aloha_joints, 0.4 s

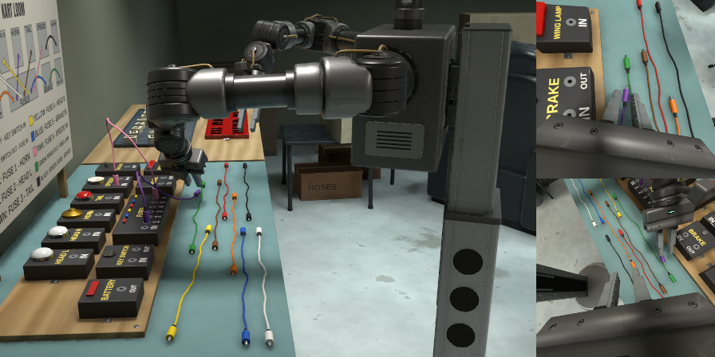R joints 96 41 -89 119 -53 15 82, 460 -88 179, -4 64 -77, 100 6 0, 23. L joints 89 21 -108 87 -34 13 74, 578 2 44, 4 -64 -77, -100 -6 0, 20. Torso joints 709. Base. Camera -104 1410 536, 31 -90 -30, -95 -32 -1
[1.550, 0.370, -1.880, 1.522, -0.586, 0.220, 1.294, 0.18, 1.676, 0.721, -1.550, 2.080, -0.925, 0.262, 1.433, 0.20, 0.709, 0.000, 0.000, 0.000]

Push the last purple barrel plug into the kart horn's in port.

[1.517, 0.344, -1.909, 1.502, -0.538, 0.171, 1.321, 0.18, 1.677, 0.721, -1.549, 2.080, -0.925, 0.262, 1.435, 0.20, 0.708, 0.000, 0.000, 0.000]
